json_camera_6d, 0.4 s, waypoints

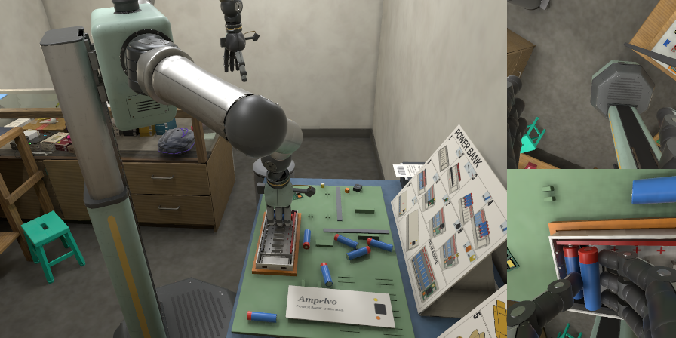R 79 134 1142, 10 70 71, -13 71 -69, 14, tips 0 -17 145, 23 15 146, 0 15 146, -23 15 146. L -59 -362 1498, 7 86 50, 34 45 -83, 126, tips 0 76 145, 23 -74 147, 0 -74 147, -23 -74 147. Base. Camera 735, -7 -86 -50
{"right": {"position": [0.079, 0.134, 1.142], "rotation": [0.987, 0.022, -0.159, -0.127, 0.714, -0.689], "gripper": 0.014, "thumb": [0.000, -0.017, 0.145], "index": [0.023, 0.015, 0.146], "middle": [0.000, 0.015, 0.146], "ring": [-0.023, 0.015, 0.146]}, "left": {"position": [-0.059, -0.362, 1.498], "rotation": [0.939, -0.224, 0.260, 0.337, 0.452, -0.826], "gripper": 0.126, "thumb": [0.000, 0.076, 0.145], "index": [0.023, -0.074, 0.147], "middle": [0.000, -0.074, 0.147], "ring": [-0.023, -0.074, 0.147]}, "base": [0.000, 0.000, 0.000]}

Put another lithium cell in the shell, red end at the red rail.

{"right": {"position": [0.079, 0.135, 1.143], "rotation": [0.985, 0.025, -0.169, -0.136, 0.714, -0.687], "gripper": 0.000, "thumb": [0.000, -0.018, 0.145], "index": [0.023, 0.014, 0.146], "middle": [0.000, 0.014, 0.146], "ring": [-0.023, 0.014, 0.146]}, "left": {"position": [-0.060, -0.362, 1.498], "rotation": [0.939, -0.226, 0.259, 0.336, 0.452, -0.827], "gripper": 0.126, "thumb": [0.000, 0.076, 0.145], "index": [0.023, -0.074, 0.147], "middle": [0.000, -0.074, 0.147], "ring": [-0.023, -0.074, 0.147]}, "base": [0.000, 0.000, 0.001]}
